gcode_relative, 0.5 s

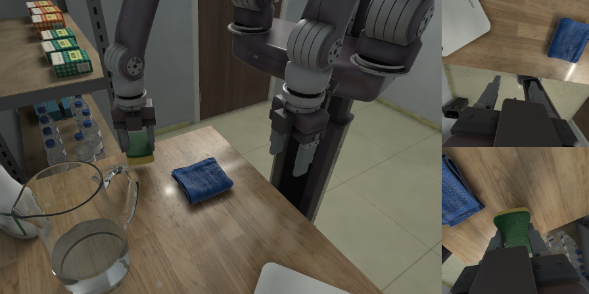R 489 -193 72, 0 -1 -100, 82 -57 1, 50. L 373 155 166, -1 0 -100, -31 -95 1, 62. Camera 795 336 532, -60 -51 -62, -66 75 3

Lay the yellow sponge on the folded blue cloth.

T1 G91 G1 X-2.8 Y7.7 Z7.8 A0.0 B0.0 C0.0 S48.1
T2 G91 G1 X0.0 Y0.4 Z-0.1
